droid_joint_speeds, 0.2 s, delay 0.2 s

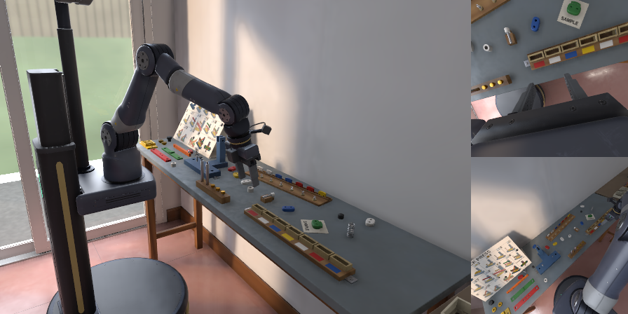R joints 71 44 61 15 71 -76, 292 -518 161, 26 0 -97, 0 -100 0, 60. Torso joints 413. Base. Camera -294 -1332 570, 52 79 -32, 84 -55 2

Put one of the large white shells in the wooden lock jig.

[-0.13, 0.18, -0.12, 0.05, -0.12, 0.08, 0.46, 0.000, 0.000, 0.000, 0.00]
